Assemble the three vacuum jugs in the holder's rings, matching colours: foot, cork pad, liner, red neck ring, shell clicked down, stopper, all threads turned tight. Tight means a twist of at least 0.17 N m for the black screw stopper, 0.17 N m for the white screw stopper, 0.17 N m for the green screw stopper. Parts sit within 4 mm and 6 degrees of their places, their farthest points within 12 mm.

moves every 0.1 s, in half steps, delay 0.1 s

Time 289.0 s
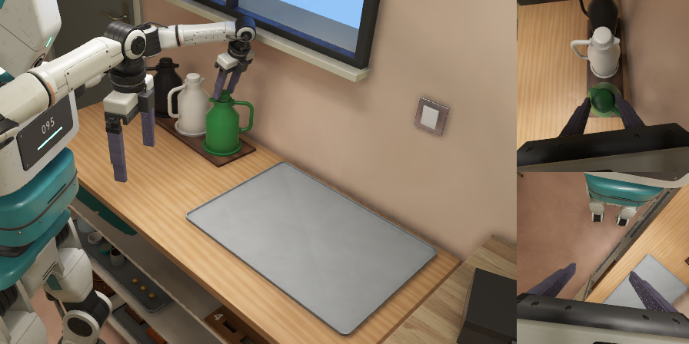C535 R442673497500600500526500597128e398617437 L480725675474594520562500579058e424670649

hold
L500500500500500500500
hold
L500500500500504500490
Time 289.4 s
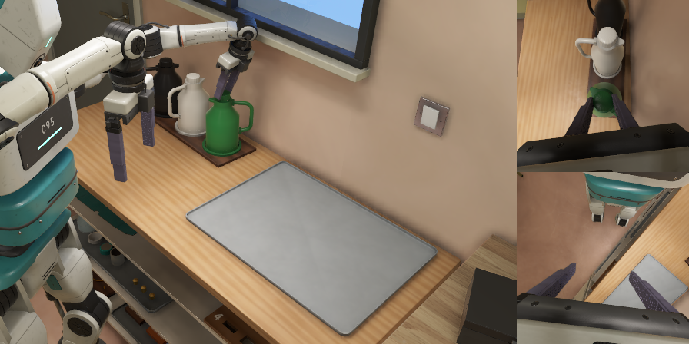C535 R442673497500600500526500597128e398617437 L480725675473594519559500581045e425670649

L500500500500520500490
L499500502500542500490
L501500503501566498500
L501500503501582498500
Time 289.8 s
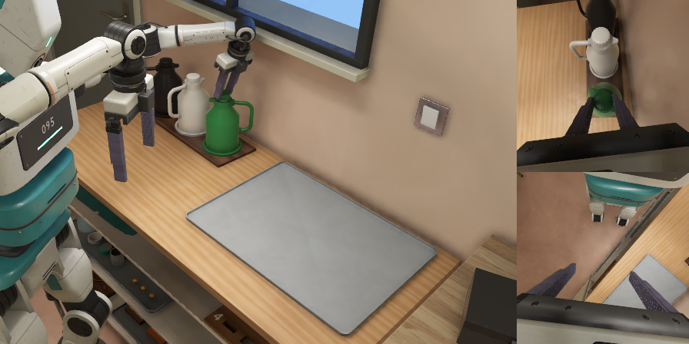C535 R442673497500600500526500597128e398617437 L480725675476594523571500571045e422670651

L502500501501588498500
L502500501501590498500
L504500501500590500500
L504502501500590500500
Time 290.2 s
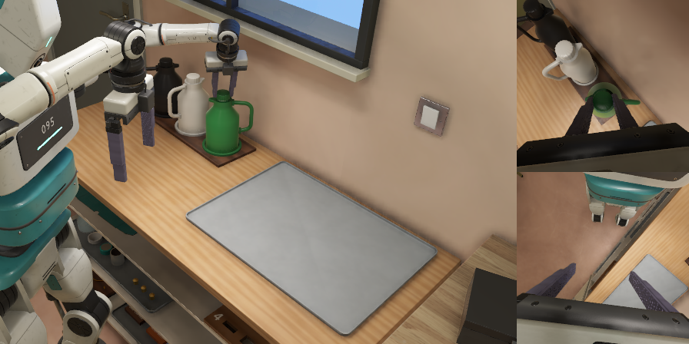C535 R442673497500600500526500597128e398617437 L480725675493594532598500522044e409670657

L502500501501590498500
L502500501501590498500e434504514
L503502499500590500500
L503502499500590500500
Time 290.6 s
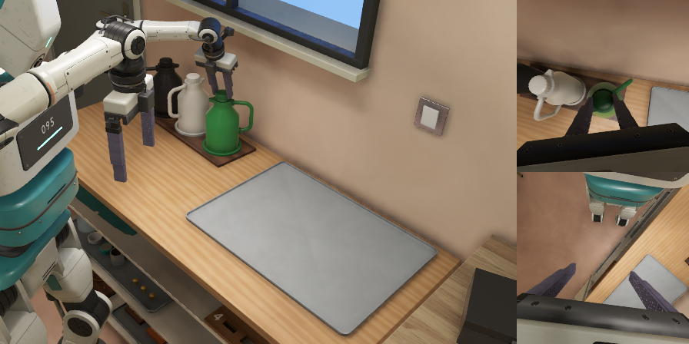C535 R442673497500600500526500597128e398617437 L481725676517594528585500448044e395670661

L503502499500592500500e458504505
L501502498500592500500
L501502498500590500500
L501502498500590500500
